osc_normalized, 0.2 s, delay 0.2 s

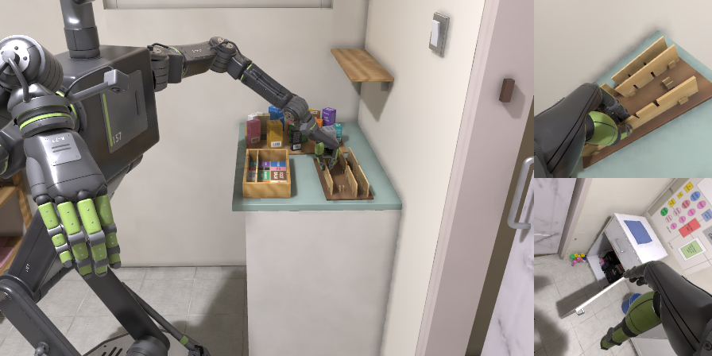R 318 -442 375, -1 -1 -100, 79 -62 0, 96, tips 15 -12 123, 21 106 124, 4 106 125, -13 107 122, -28 104 102. L 468 540 45, 0 0 -100, -95 -32 0, 1, tips 15 -39 125, 21 -55 126, 4 -55 125, -10 -40 66, -22 -39 60. Base. Camera 663 -855 708, -24 86 -45, 96 27 0

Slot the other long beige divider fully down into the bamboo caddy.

[0.000, 0.000, 0.000, 0.000, 0.000, 0.000, -1.00, 0.000, 0.000, 0.000, 0.000, 0.000, 0.000, 0.000, 0.000, 0.000, 0.000, 0.000, 0.000, 0.000, 0.000, 0.000, 0.001, 0.001, 0.028, 0.000, 0.000, 0.000, 1.00, 0.000, 0.000, 0.000, 0.000, 0.000, 0.000, 0.000, 0.000, 0.000, 0.000, 0.000, 0.000, 0.000, 0.000, 0.000, 0.000, 0.000, 0.000]
